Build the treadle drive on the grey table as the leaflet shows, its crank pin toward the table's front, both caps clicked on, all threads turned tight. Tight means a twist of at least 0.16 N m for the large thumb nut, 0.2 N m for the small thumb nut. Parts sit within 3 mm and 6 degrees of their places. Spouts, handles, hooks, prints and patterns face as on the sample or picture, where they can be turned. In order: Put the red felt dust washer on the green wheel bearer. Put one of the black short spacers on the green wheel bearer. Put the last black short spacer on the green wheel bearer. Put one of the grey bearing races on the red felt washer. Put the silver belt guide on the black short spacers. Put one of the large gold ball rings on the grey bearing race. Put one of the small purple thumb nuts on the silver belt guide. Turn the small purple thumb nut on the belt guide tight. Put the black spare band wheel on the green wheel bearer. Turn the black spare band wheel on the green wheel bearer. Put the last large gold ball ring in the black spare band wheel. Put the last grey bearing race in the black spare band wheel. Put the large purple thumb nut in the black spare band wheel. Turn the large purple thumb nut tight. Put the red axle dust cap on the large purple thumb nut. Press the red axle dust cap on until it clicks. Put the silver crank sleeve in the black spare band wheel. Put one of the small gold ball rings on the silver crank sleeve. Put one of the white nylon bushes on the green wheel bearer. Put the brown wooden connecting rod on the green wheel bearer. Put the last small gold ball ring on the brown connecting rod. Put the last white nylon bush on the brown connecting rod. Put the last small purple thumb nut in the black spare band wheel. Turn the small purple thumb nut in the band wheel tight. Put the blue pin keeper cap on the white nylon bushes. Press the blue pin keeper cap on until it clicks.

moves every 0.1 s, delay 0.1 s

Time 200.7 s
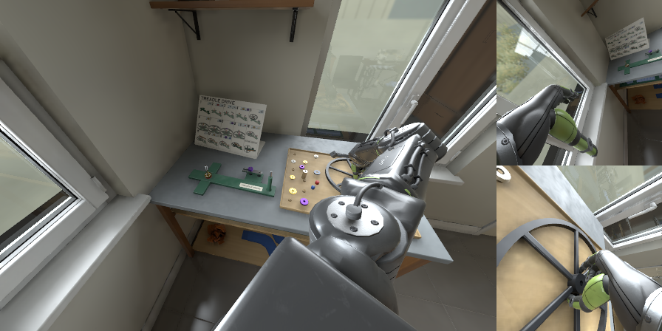C542 R633649396524596482558501581032t515514624i515579626m506543574r490540566l479539560e591555327 L420528210490596525535527410096t515512623i521394624m504394625r487393622l472396602e401546138 E452542

hold
Rt500505500i500495500
R498498499
Rt500505500i500495500
R499499499t500504500i500495500
Rt500504500i500495500
Rt500504500i500494500
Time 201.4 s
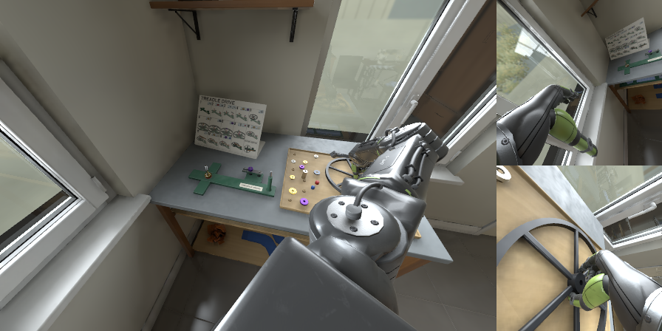C542 R633649395524596482558501581025t515519625i515575626m506543574r490540566l479539560e591555327 L420528210490596525535527410096t515512623i521394624m504394625r487393622l472396602e401546138 E452542

Rt500501500i500498500
Rt502515496i502484496m500500499r500500498l500500498
Rt503530491i504470490m500500497r500500497l501500497
Rt504534488i505465487
Rt503526492i504473491m500500497r500500497l501501497
Rt502517496i502482495m500500497r500500497
R498499500500499500500t501521494i501478493m500500497l501500498
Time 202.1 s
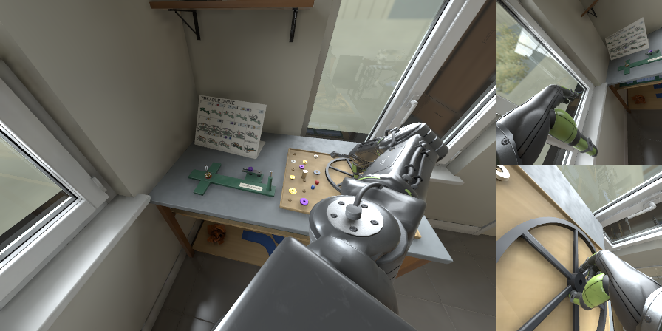C542 R633649395524596483558500581020t516523624i516571625m506543571r490540563l479539556e591555327 L420528210490596525535527410096t515512623i521394624m504394625r487393622l472396602e401546138 E452542

Rt501520495i502479494m500500497r500500497l500500498
Rt501517496i502482496m500500497l500500498
Rt502517496m500500497r500501497l500500498
Rm500500497r500501497l500501498
hold
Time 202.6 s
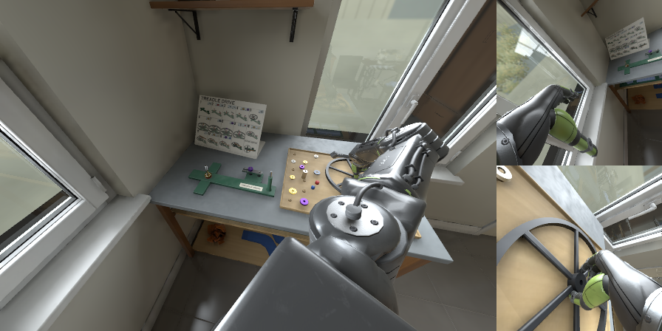C542 R633649395524596483558500582020t515523624i515572625m506544565r490541558l479540553e591555326 L420528210490596525535527410096t515512623i521394624m504394625r487393622l472396602e401546138 E452542

Ri503481495m500501498r500501498
hold
Rm500501498r499501499l500501499
hold
hold
Rt501517496i502482495r500501499
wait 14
R498498500e498498503
R498497501e498497503
